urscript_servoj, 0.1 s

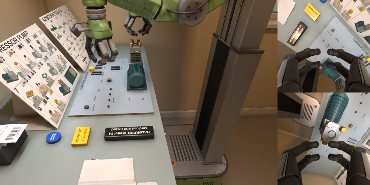R joints -29 -44 75 81 116 148 125, 348 -68 1019, 2 -6 -100, 93 37 0, 21, tips 19 -18 130, 18 18 131, -18 18 130, -18 -18 131. L joints 6 -11 58 65 120 147 -115, 490 239 1012, 0 0 -100, 65 -76 0, 15, tips 19 15 131, 18 -16 131, -18 -15 130, -18 15 130. Torso joints 847. Base. Camera 389 846 1278, -4 -83 -55, -100 5 0
servoj([-0.5035, -0.7656, 1.3120, 1.4159, 2.0258, 2.5821, 2.1888]) # right
rq_move(213) # right
set_thumb([0.019, -0.018, 0.130]) # right
set_index([0.018, 0.018, 0.131]) # right
set_middle([-0.018, 0.018, 0.130]) # right
set_ring([-0.018, -0.018, 0.131]) # right
servoj([0.0995, -0.1960, 1.0164, 1.1426, 2.1001, 2.5711, -2.0061]) # left
rq_move(225) # left
set_thumb([0.019, 0.015, 0.131]) # left
set_index([0.018, -0.016, 0.131]) # left
set_middle([-0.018, -0.015, 0.130]) # left
set_ring([-0.018, 0.015, 0.130]) # left
set_torso([0.847])
set_base([0.000, 0.000, 0.0000])

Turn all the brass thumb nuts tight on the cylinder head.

servoj([-0.4853, -0.8053, 1.3119, 1.4534, 2.1685, 2.4509, 1.8194]) # right
set_index([0.018, 0.019, 0.131]) # right
set_middle([-0.018, 0.018, 0.131]) # right
